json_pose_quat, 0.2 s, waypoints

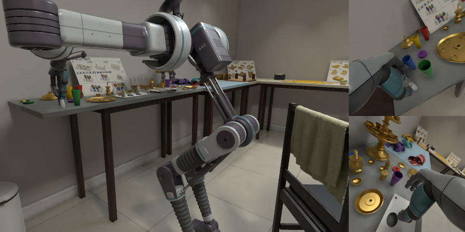R 632 -494 913, 0 -2 -100, -1 -100 2, 82, tips 21 7 153, 34 108 155, 9 110 155. L 562 426 897, -1 1 -100, -100 5 1, 31, tips 21 -32 153, 34 -83 154, 9 -84 154. Base. Camera -550 932 1047, 60 -77 -24, -79 -61 0
{"right": {"position": [0.632, -0.494, 0.913], "rotation": [0.009, 1.000, -0.007, -0.001], "gripper": 0.082, "thumb": [0.021, 0.007, 0.153], "index": [0.034, 0.108, 0.155], "middle": [0.009, 0.110, 0.155]}, "left": {"position": [0.562, 0.426, 0.897], "rotation": [0.001, 0.688, -0.725, -0.005], "gripper": 0.031, "thumb": [0.021, -0.032, 0.153], "index": [0.034, -0.083, 0.154], "middle": [0.009, -0.084, 0.154]}, "base": [0.000, 0.000, 0.000]}

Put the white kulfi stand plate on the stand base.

{"right": {"index": [0.034, 0.109, 0.155], "middle": [0.009, 0.110, 0.154]}, "left": {"position": [0.562, 0.426, 0.873], "gripper": 0.025, "thumb": [0.022, -0.037, 0.153], "index": [0.034, -0.078, 0.154], "middle": [0.009, -0.079, 0.154]}}
